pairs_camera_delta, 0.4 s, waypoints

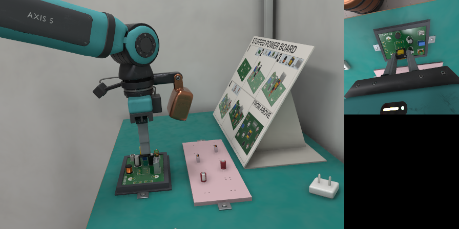R -61 70 706, 8 95 29, -12 -28 95, 26. Camera 344, -8 -95 -29

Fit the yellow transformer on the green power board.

position x=-6 y=+25 z=+1 rotation rx=+0.3 ry=+4.0 rz=+1.4 grip=-7
